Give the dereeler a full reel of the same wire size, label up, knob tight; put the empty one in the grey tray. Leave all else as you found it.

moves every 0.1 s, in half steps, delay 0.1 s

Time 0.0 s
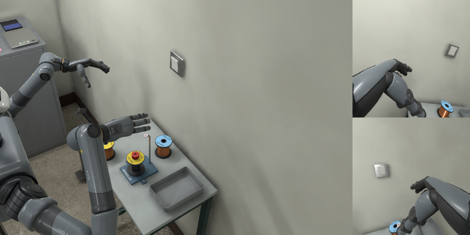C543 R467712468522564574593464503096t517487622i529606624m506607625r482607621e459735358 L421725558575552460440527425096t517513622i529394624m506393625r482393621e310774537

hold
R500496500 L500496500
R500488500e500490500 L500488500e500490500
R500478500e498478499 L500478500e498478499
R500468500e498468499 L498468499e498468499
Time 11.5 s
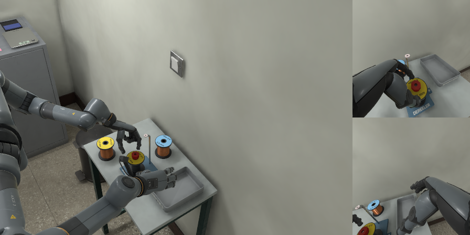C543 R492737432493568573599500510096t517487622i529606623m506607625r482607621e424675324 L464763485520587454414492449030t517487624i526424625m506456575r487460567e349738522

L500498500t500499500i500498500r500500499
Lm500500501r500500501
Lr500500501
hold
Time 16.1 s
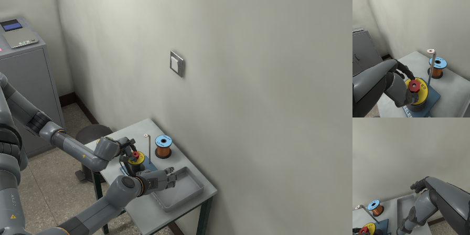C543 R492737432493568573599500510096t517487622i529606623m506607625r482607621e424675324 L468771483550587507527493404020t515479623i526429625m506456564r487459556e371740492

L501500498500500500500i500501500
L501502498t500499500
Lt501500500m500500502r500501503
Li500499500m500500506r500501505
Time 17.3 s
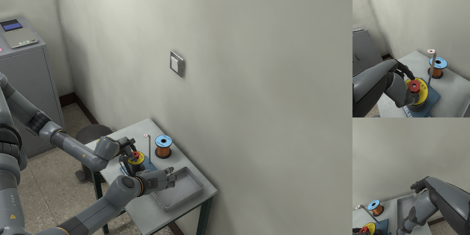C543 R492737432493568573599500510096t517487622i529606623m506607625r482607621e424675324 L468771483550587506524492403020t516479623i526429625m506456575r487460566e371740492

L477500530500550500500e443508579
L466498542e452504555
L495500521
L536500491t501497500
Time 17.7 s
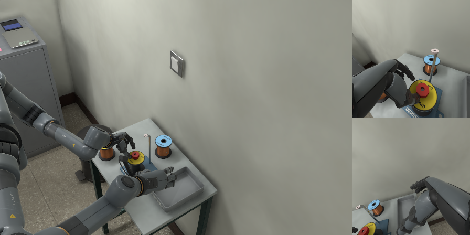C543 R492736432493568573599500510096t517487622i529606623m506607625r482607621e424675324 L463771488549587492496493400022t516481623i526429625m506456575r487460566e360742506

L557500484
L564502488t507498501
L540502470t508493501
L499500446t505493500
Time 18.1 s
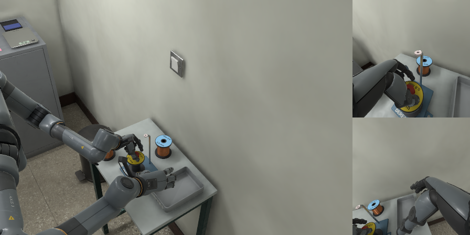C543 R492737431493568573599500510096t517487622i529606623m506607625r482607621e424675324 L474771484549587492496493400022t516481624i526429625m506456575r487460566e368739503

L465498466t501498500e485510494
L446496501t499501500e464514521
L438500513
L440500509i499508499
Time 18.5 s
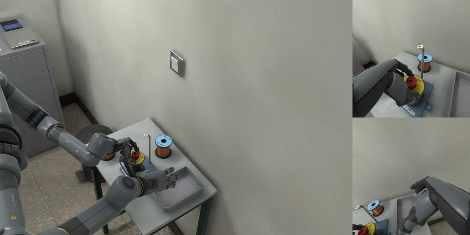C543 R492737432493568573599500510096t517487622i529606623m506607625r482607621e424675324 L467771480549587492496493400023t518478624i526421626m506456575r487460566e366741501

L470500533i499509499
L505500557500500500500
L534500536i500500501
L552500499i500499500e543486491
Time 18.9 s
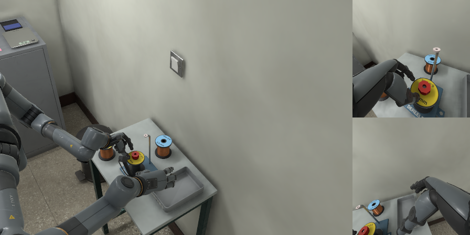C543 R492736431493568573599500510096t517487622i529606623m506607625r482607621e424675324 L463771488549587492496493400019t517479624i526430625m506456575r487460566e359742506

L558498487e553482483
L561502489t506496500i500499500e553480480
L537502467t507491500i500499500e535490473
L499502446e512502469
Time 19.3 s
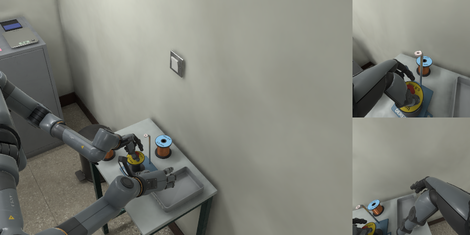C543 R492736431493568573599500510096t517487622i529606623m506607625r482607621e424675324 L474771485549587492496493400023t516482624i526429625m506456575r487460566e368739503

L465498466t500498500e484512489
L447496502t499501500e461516514
L438500513e451516522
L438500508t499501500i499508499
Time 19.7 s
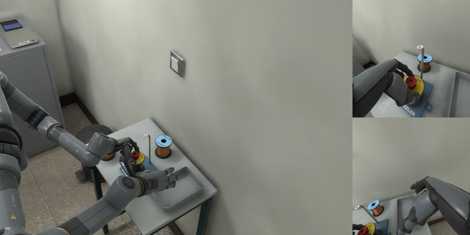C543 R492737432493568573599500510096t517487622i529606623m506607625r482607621e424675324 L467771480549587492496493400023t517478624i526421626m506456575r487460566e366741501

L468500532i499509499
L506500558
L535500537i500500501
L549500500i500498500
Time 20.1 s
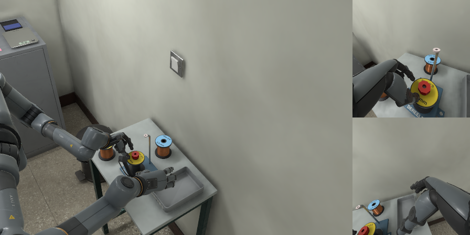C543 R492736431493568573599500510096t517487622i529606623m506607625r482607621e424675324 L463771488549587492496493400019t517479624i526430625m506456575r487460566e359742506

L558498487e553484483
L561502489t507497500e555480484
L537504467t508492500
L500502444t505493499
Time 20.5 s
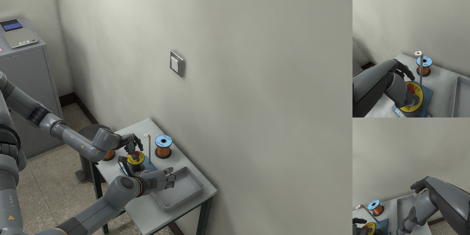C543 R492736431493568573599500510096t517487622i529606623m506607625r482607621e424675324 L474770485549587492496493400023t516482624i526428625m506456575r487460566e368739504

L465498466t500498500
L446496501
L436500514t498501500i500502500
L440500509i499508499
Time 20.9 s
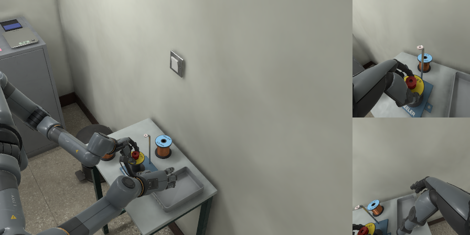C543 R492737432493568573599500510096t517487622i529606623m506607625r482607621e424675324 L467770480549587492496493400023t518478623i526421625m506456575r487460566e366741501

L470500533i499509499e470504530
L506498558i500504500e492492536
L534500536i500500501e518488513
L550500498i500499500e541488487
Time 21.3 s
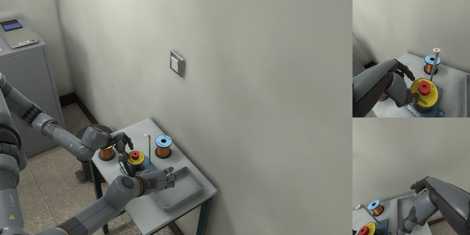C543 R492736431493568573599500510096t517487622i529606623m506607625r482607621e424675324 L463770488549587492496493400019t517479623i526430625m506456575r487460566e359742507

L558500487i500499500e551486479
L563502490t507497501e551482479
L537504467t508492501e534490472
L500502444t505493500e513502467
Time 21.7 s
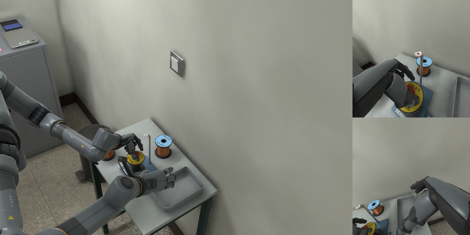C543 R492736431493568573599500510096t517487622i529606623m506607625r482607621e424675324 L473770485549587491496492400025t515484624i526429625m506456575r487460566e368739504

L465498466t500498500e484512489
L446496501e461516514
L438500513t498501500e450516524
L440500509i499508499
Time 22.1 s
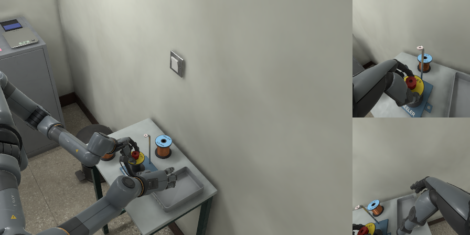C543 R492737432493568573599500510096t517487622i529606623m506607625r482607621e424675324 L467770480550586492496493400023t518478624i526421626m506456575r487460566e367740502

L467500533i499509499
L505500557
L534500536i500500499
L552500499i500499500
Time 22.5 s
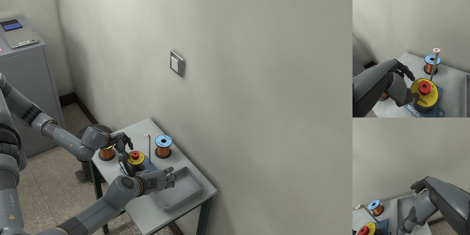C543 R492736431493568573599500510096t517487622i529606623m506607625r482607621e424675324 L463770488549587492496492400019t517479624i526430625m506456575r487460566e359742507

L558500487i500498500
L561502489t507496500e553480483
L536504469t507492500e538488477
L499502446t504493499e513500470
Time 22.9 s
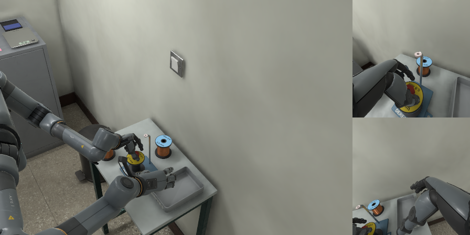C543 R492736431493568573599500510096t517487622i529606623m506607625r482607621e424675324 L474770484549587492496493400023t516481624i526428625m506456575r487460566e368739504

L465498466t500498500e485510490
L447496500t499500500
L438500513
L442500506t499501500i499508499
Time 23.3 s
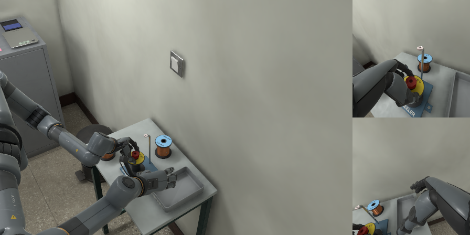C543 R492737432493568573599500510096t517487622i529606623m506607625r482607621e424675324 L469770480550586492496493400023t518478623i526422625m506456575r487460566e367740502

L489500509i499509499
L536500518
L539500515i500500501
L518500505
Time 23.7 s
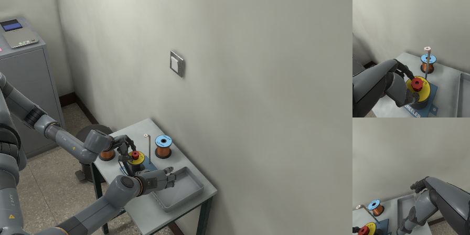C543 R492736432493568573599500510096t517487622i529606623m506607625r482607621e424675324 L467770483549587492496492400019t517479623i526430624m506456575r487460566e363741504

Li500499500
hold
hold
hold
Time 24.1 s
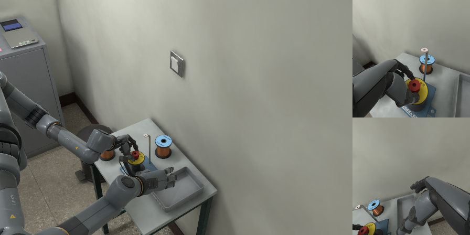C543 R492736432493568573599500510096t517487622i529606623m506607625r482607621e424675324 L468770483549587492496492400020t517479623i526429625m506456575r487460566e365741503

L481500524e478502524
L466500542e463504535
L493500524e490500515
L532498496t501497500e531492487
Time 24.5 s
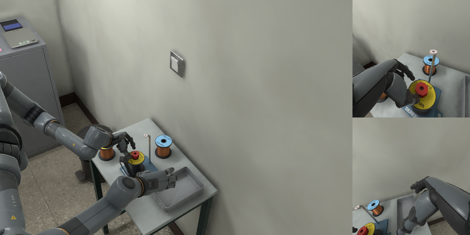C543 R492737431493568573599500510096t517487622i529606623m506607625r482607621e424675324 L464770488549587492496492400022t516481624i526429625m506456575r487460566e361741507

L558500487t502497500e551484479
L564502488t506495500
L537502467t507491500
L499500446t505492499
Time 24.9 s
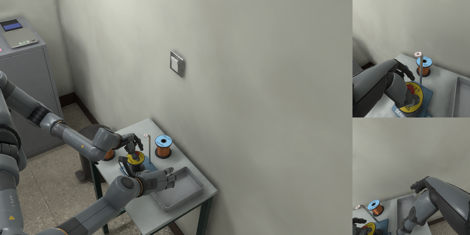C543 R492737431493568573599500510096t517487622i529606623m506607625r482607621e424675324 L474770484549587492496493400022t516481624i526428625m506456575r487460566e369739504

L465496466t501499500
L446496501t499501500
L438500513
L440502509i499508499e454514524
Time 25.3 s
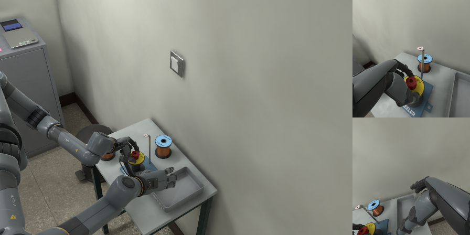C543 R492737432493568573599500510096t517487622i529606623m506607625r482607621e424675324 L467770480549587492496493400022t518478623i526421626m506456575r487460566e366740501

L470500533t499501500i499509499e471504531
L506500558i499504500e490494532
L534500536i500500501
L549500500i500498500
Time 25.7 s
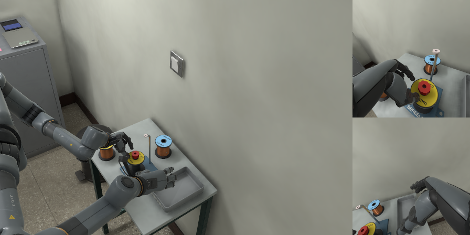C543 R492736431493568573599500510096t517487622i529606623m506607625r482607621e424675324 L462770486550586491496492400019t517479623i526430625m506456575r487460566e360742507

L559500485
L564502488t507498501
L538502470t508492500
L499502446
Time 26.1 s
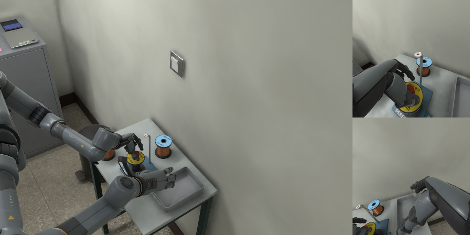C543 R492736431493568573599500510096t517487622i529606623m506607625r482607621e424675324 L474770484549587492496493400023t516482624i526428625m506456575r487460566e369739504

L463498465t500498500e486510493
L446496501t499500500e464514521
L439500514e453516526
L440500509t499501500i499508499
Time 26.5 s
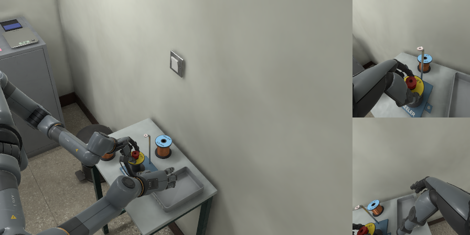C543 R492737432493568573599500510096t517487622i529606623m506607625r482607621e424675324 L467770480550586492496493400023t518478624i526421625m506456575r487460566e367740502

L468498532i499509499
L503498558
L534502536i500500501
L552502499
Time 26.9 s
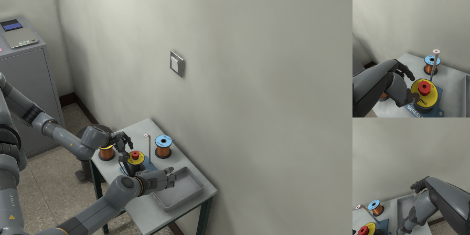C543 R492736431493568573599500510096t517487622i529606623m506607625r482607621e424675324 L462769486550586491496492400019t517479624i526430624m506456575r487460566e359742507

L559500485i500499500e551482482
L561502489t506496501e553480483
L536502469t507492500e534490475
L499502446t504493500i500499500e512502469
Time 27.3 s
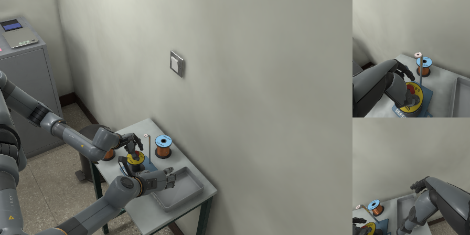C543 R492736431493568573599500510096t517487622i529606623m506607625r482607621e424675324 L473769485549587491496492400025t515484624i526429625m506456575r487460566e369738504

L465498466t501498500e484510489
L446496501t499500500e461516514
L438500513e451518522
L443500505t499501500i499508499e457514516
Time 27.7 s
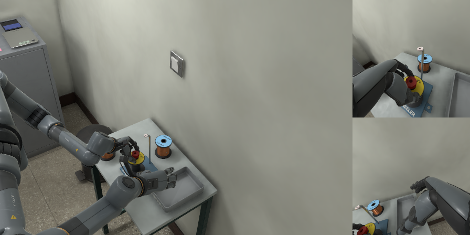C543 R492737432493568573599500510096t517487622i529606623m506607625r482607621e424675324 L467769480549587492496493400023t518478624i526422626m506456575r487460566e367740502

L492500509i499509499
L538500519
L539500515i500501500
Li500499500
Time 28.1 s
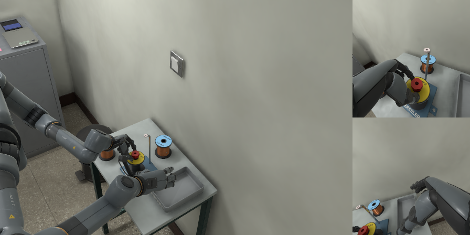C543 R492736432493568573599500510096t517487622i529606623m506607625r482607621e424675324 L467769483549587492496493400019t517479624i526430625m506456575r487460566e364741504

Li500499500
L497498501
L499500502500506500500
L503500507500542500500e474494555
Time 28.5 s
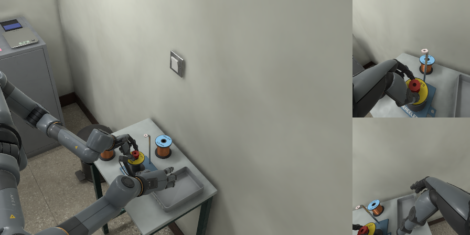C543 R492736432493568573599500510096t517487622i529606623m506607625r482607621e424675324 L467769483549587492496492400020t517479624i526429625m506456575r487460566e365740504

L505500511500574500500t500497500i500502500
L500500510498556499500t500494500i500499500
L497498505498522499500i500499500
Lt500497499i500502500
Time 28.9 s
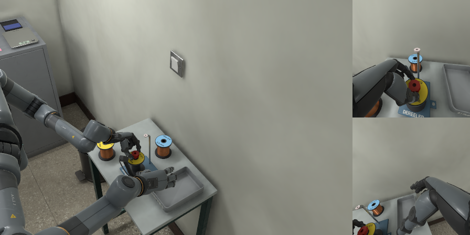C543 R492736432493568573599500510096t517487622i529606623m506607625r482607621e424675324 L468770484543587474460492409018t517477624i526429625m506456575r487460566e359738516

Lt500493498i499508499m500500499r500500499
Lt501488497i499513497m500500497r500500497
Lt502486496i499514496
Lm500500497r500500497
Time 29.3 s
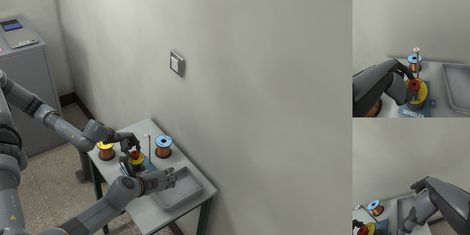C543 R492737431493568573599500510096t517487622i529606623m506607625r482607621e424675324 L468769483543587474459492409014t516474623i525432625m506456573r487460565e358738517

Lt502485496i499513496m500500497r500500497
L499494502m500500497
L499492502500492500500m500500497r500500497
L498492496500458500500m500500497e526508455
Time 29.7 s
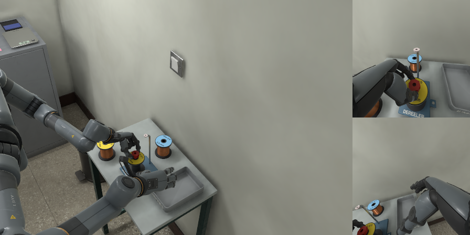C543 R492737432493568573599500510096t517487622i529606623m506607625r482607621e424675324 L468769484543587474460492409013t516474623i525432624m506456569r487460561e359738517

L496490492500426500500m500500497r500499497e546512420
L496490492501444498500
L496498495503478499500t505484497m500500497r500499498
hold
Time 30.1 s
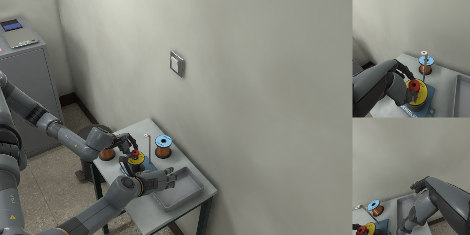C543 R492737431493568573599500510096t517487622i529606623m506607625r482607621e424675324 L468768483550586491496492400013t515474623i525433624m506456566r487459558e365740505

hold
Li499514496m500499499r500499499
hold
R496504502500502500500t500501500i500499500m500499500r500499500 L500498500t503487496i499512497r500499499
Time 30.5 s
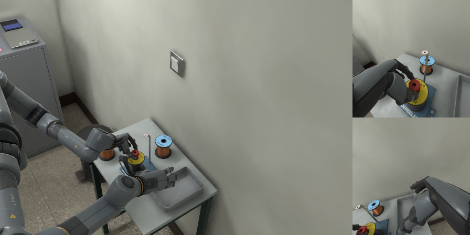C543 R492736432493568573599500510096t517487622i529606623m506607625r482607621e424675324 L467768483550586492496493400013t516474624i525432624m506456564r487458557e365740505

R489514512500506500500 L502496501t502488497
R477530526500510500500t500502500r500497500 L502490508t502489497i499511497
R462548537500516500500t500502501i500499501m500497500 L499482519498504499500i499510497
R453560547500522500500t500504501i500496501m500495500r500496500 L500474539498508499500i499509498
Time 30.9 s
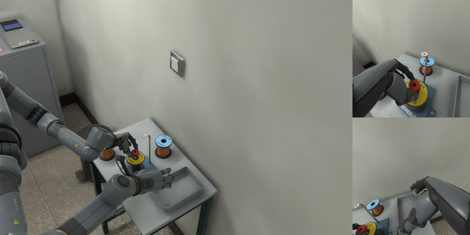C543 R489741435497568573600500504096t517489622i529605624m506606625r482605621e424681325 L468767484549586491496492400014t516475623i525433624m506455563r486457556e366740505

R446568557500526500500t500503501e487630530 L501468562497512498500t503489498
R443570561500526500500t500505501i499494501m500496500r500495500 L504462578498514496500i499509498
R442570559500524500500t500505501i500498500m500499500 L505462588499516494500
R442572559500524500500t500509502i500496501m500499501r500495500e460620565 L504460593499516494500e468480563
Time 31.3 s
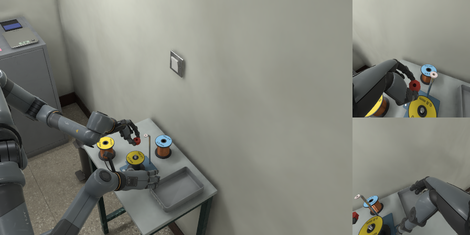C543 R478756447511568572599500485090t517493623i528599625m506601625r483600621e420708331 L468759498550585486487491401014t517474623i525432625m506455563r486457556e361739513

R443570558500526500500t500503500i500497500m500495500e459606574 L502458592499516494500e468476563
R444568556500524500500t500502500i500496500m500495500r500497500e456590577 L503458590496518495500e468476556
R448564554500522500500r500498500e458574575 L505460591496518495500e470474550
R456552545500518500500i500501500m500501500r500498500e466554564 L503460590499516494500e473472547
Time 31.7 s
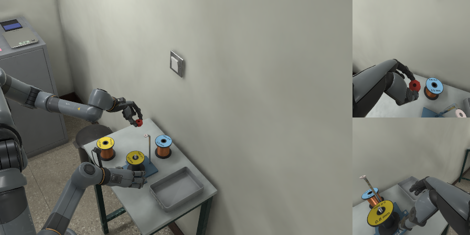C543 R466771459524568569594500467080t517499624i528595625m506596625r483596621e411732346 L469750517551583477473490404014t517474623i525432625m506455563r486457556e354734526

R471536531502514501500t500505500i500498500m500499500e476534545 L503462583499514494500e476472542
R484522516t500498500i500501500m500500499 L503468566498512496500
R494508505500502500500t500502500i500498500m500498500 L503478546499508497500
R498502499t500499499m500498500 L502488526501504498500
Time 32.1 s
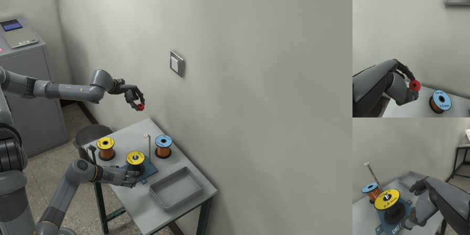C543 R461778466530568567591500459079t517499624i528595625m506596624r483594621e405740357 L470743533551581471463490408014t517474623i525432625m506455563r486457556e349728535

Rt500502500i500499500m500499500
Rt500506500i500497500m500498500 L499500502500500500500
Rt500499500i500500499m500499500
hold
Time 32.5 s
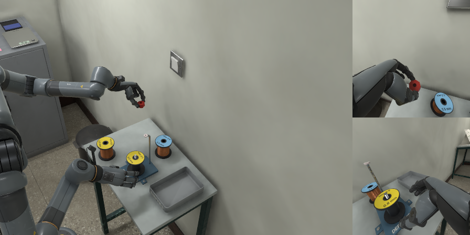C543 R461778465530568567591500459073t517503624i528592625m506594624r483594621e405740357 L470742536551581471462491408014t517474623i525432625m506455563r486457556e349727537

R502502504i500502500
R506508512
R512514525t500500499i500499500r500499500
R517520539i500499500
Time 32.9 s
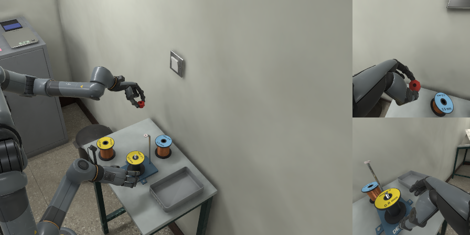C543 R462779467530568567591500459077t517500624i528594625m506594624r483594621e405741358 L470742535551581471462491408014t517474623i525432625m506455563r486457556e349727537

R521520544t500501500r500496500
R521518544t500506501i500496500m500496500
R519512540t500504500i500497500m500498500r500498500e519508540
R515508535t500505500i500495500m500495500r500496500e518506537
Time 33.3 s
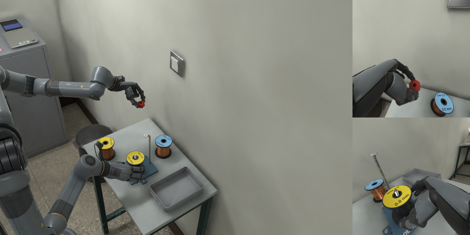C543 R466784476530568567591500459072t517503624i528591625m506592624r483591621e408744367 L470742536551581471462491408014t517474623i525432625m506455563r486457556e349727537

R512506528t499503500i500496500m500495500r500496500e512504528
R507504517t500505500i500496500m500497500r500496500
R505502511t500502500m500498500
Rt500504500i500497500m500499500
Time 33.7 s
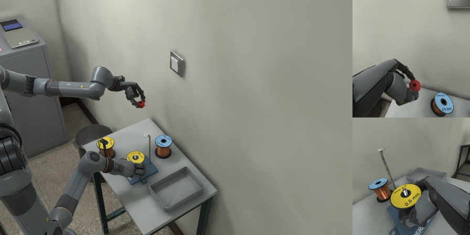C543 R468785482530568567591500459062t517508624i527586625m506587624r484587621e411745374 L470742536551581471462491408014t517474623i525432625m506455563r486457556e348727537

Rt500499500i500499500
Rt500502500i500497500m500497500r500497500
Rt500507500i499492500m500492500r501492500
Rt500511500i499488500m500488500r501488500
Rt500511500i500501500m500488500r501488500
